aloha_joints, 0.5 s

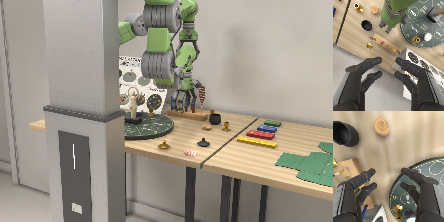R joints -15 -15 69 52 130 134 -24, 485 -89 84, 0 0 -100, -98 19 0, 57, tips 18 -37 146, 18 37 146, -18 36 146, -18 -36 146. L joints -23 49 49 12 58 -145 21, 622 -30 294, -1 0 -100, -50 87 0, 30, tips 18 23 147, 18 -23 146, -18 -23 146, -18 23 146. Torso joints 733. Base. Camera -1116 -900 563, 84 48 -27, 50 -87 1
[-0.398, 0.862, 0.861, 0.217, 1.008, -2.531, 0.360, 0.24, 0.018, 0.023, 0.147, 0.018, -0.023, 0.146, -0.018, -0.023, 0.146, -0.018, 0.023, 0.146, -0.263, -0.267, 1.206, 0.912, 2.276, 2.339, -0.415, 0.46, 0.018, -0.037, 0.146, 0.018, 0.037, 0.146, -0.018, 0.036, 0.146, -0.018, -0.036, 0.146, 0.733, 0.000, 0.000, 0.000]

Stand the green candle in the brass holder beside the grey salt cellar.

[-0.397, 0.726, 0.697, 0.418, 0.861, -2.325, 0.208, 0.24, 0.018, 0.023, 0.147, 0.018, -0.023, 0.146, -0.018, -0.023, 0.146, -0.018, 0.023, 0.146, -0.060, -0.415, 1.360, 0.848, 2.334, 2.242, -1.191, 0.46, 0.018, -0.038, 0.146, 0.018, 0.036, 0.146, -0.018, 0.036, 0.146, -0.018, -0.036, 0.146, 0.728, 0.000, 0.000, 0.000]
